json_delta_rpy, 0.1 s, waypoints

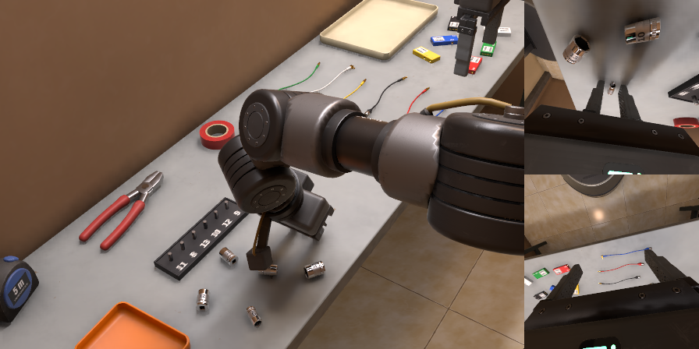R 497 32 943, 0 0 -100, 0 100 0, 110. L 580 410 815, 2 -50 -87, 100 3 0, 26. Camera 245 907 1429, 48 -59 -65, -80 -59 -6

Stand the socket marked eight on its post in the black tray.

{"right": {"position": {"x": 0.6, "y": -0.5, "z": -0.8}}, "left": {"position": {"x": -0.1, "y": -1.1, "z": -1.0}, "rotation": {"roll": 0.7, "pitch": 0.1, "yaw": 0.1}}}
